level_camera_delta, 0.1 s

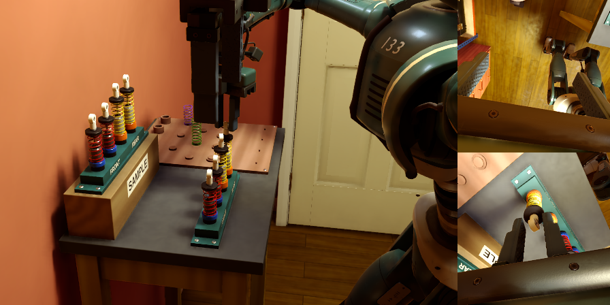R 0 403 989, 0 100 1, 86 0 -52, 24. L -6 158 479, 0 100 0, 19 0 98, 110. Base. Camera 547, 1 43 90, 100 -1 0

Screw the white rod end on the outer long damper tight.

R500500500500477500476 L500500500 B500500500
